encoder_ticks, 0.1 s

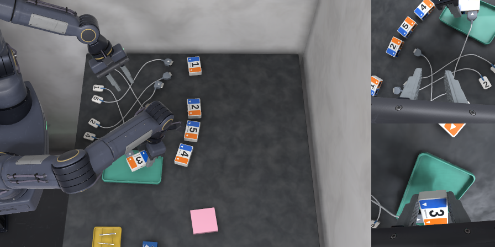R joints 11 53 37 78 134 -85 20, 504 -144 60, -24 -6 -97, 32 -95 -2, 44. L joints -74 30 -67 108 31 42 95, 466 58 192, 36 -30 -88, -92 -29 -28, 37. Torso joints 448. Camera 529 -966 1662, 6 50 -86, 99 -14 -1
2170,2650,2471,2933,3578,1081,2271,44,1205,2385,1287,3275,2403,2525,3134,37,448

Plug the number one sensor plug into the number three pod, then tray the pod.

2169,2654,2466,2932,3572,1077,2269,35,1205,2386,1287,3275,2404,2525,3135,37,448
